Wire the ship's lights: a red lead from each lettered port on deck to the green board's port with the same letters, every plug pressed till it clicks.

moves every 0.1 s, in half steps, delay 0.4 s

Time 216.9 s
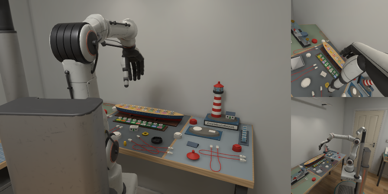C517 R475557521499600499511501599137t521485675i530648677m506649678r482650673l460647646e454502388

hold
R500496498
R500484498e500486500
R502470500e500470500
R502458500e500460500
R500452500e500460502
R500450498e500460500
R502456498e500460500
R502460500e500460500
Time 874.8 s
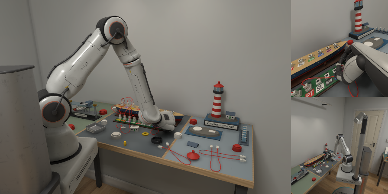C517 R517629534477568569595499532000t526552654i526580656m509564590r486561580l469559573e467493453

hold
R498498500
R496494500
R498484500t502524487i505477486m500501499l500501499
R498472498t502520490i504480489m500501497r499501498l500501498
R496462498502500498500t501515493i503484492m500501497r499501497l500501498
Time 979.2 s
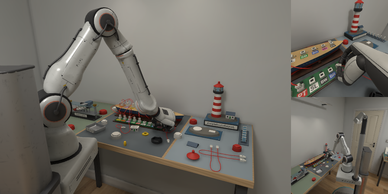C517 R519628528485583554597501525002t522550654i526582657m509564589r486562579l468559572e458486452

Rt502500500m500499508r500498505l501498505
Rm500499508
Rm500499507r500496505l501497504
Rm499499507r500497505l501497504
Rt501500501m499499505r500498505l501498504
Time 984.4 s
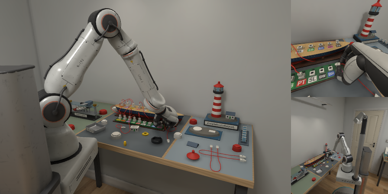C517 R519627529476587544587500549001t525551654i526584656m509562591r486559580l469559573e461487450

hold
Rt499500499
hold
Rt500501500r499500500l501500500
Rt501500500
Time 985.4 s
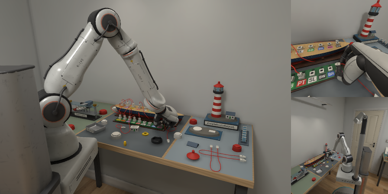C517 R519627529475587544587500549001t525551654i526584655m509562591r486559580l468559573e461487450

R498492500517500509500
R498494498517500509500
R498496498
hold
hold
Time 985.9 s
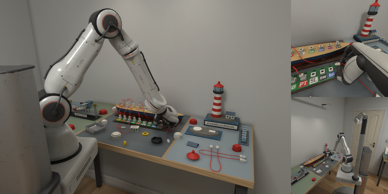C517 R519626530473583549587500549001t525551654i526584655m509562591r486559580l468559573e462488449

hold
R502506496506500504500
R503512490511500507500
R505516488511500507500
R503516490508500505500
R500512496506500504500
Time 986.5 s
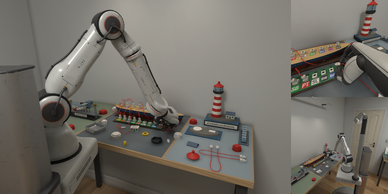C517 R519625530470579554587500549001t525551654i526584655m509562591r486559580l468559573e464489448

R498506498
hold
Rt499499501i500500501m500500504r500499503l501498503
Rm500500509r500499505l501497504
Rt500498501m500500509l501498508
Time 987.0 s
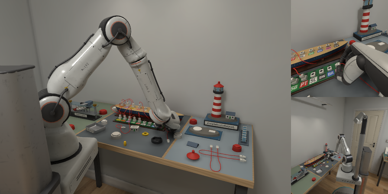C517 R519629528466573560587500549001t525551654i526584655m509562591r486559580l468559573e471494448

Rt500499500m500500507r500499503l501499506
Rt500496500i499503500r500500503l501500504
Rt500497500i499504500r500500503
Rr500500503
Ri500501500m500500502r500500503l500500502
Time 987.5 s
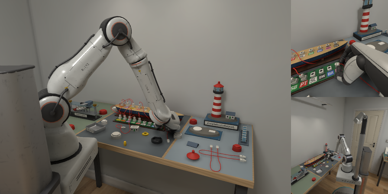C517 R519629528466573560587500549002t524550654i526584656m509562599r486558585l469556578e471494448

Rm500500503r500500503
Rr500500503l501500502
Rr500500503
hold
hold
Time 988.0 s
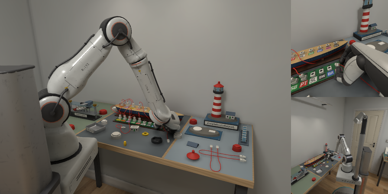C517 R519629528466573560587500549007t524546655i525588656m509562603r486557590l469556582e471494448

R496498500495506492500
R492496501491512487500
R488494501487514485500
R490494501487514485500
R490492501489514485500
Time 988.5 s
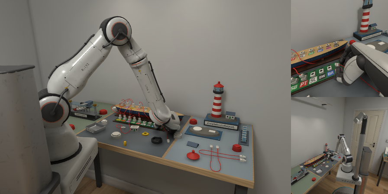C517 R519629528466573560587500549007t524546655i525588656m509562605r486557593l470556584e471494448

R492490501489514485500
R494488500487514485500
R496490500487514487500
R496494500493508492500
R498498500498504496500
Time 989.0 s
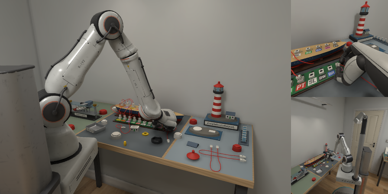C517 R519628528484582555592493538007t524546655i525588656m509562605r486557594l470556584e462488451

hold
hold
hold
R496498498500508500500
R496500498500516500500
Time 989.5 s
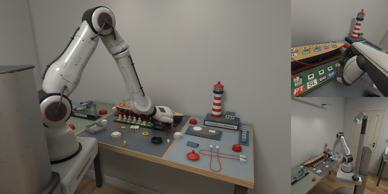C517 R519627528497587549595487530007t524546655i525588656m509562605r486557594l470556584e456485453

R496500500500514500500
hold
hold
hold
hold
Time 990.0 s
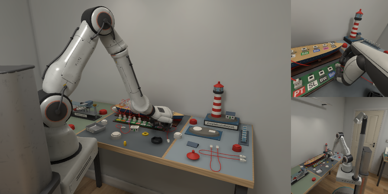C517 R519627528499587549596487524007t524546655i525588656m509562605r486557594l470556584e454485454

Rt500504500i500496500
Rt500505500i500495500
hold
Rt500503500i501495500
Ri501495500
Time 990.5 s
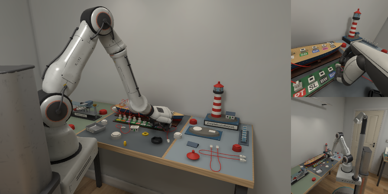C517 R519627528501587549597487522007t524546655i525588656m509562605r486557594l470556584e454485455

Rt500503500i501495500
Rt500499499i500500499
Rt500502498i500498498m500500498r500500498l500500499
Rt501504497i500496497m500499495r500500496l500500496
Rt501505498r500500496l501500496
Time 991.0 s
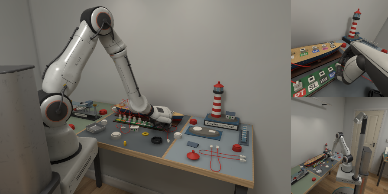C517 R519627528501587549597487522000t524552655i526581657m509562605r486557594l470556584e454485455

Rt501505498i501496499m500500495r500500496l501501496
Rm500500495r500500496l501501496
Rm500500496r500501496
Rt501505498m500500496r500501496l500501497
Rt501506498i500496498m500500496r499501496l500501497
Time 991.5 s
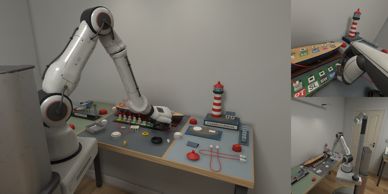C517 R519627528501587549597487522000t524552654i526579655m509561601r486557590l470556581e454485455

R498496498m500500496r499501496l500501497
R498490498m500501497l500501497
R498488500502498502500m500502498r500502498
R498490506509496507500
R499492510513492513500m500502498r500502498l500501499
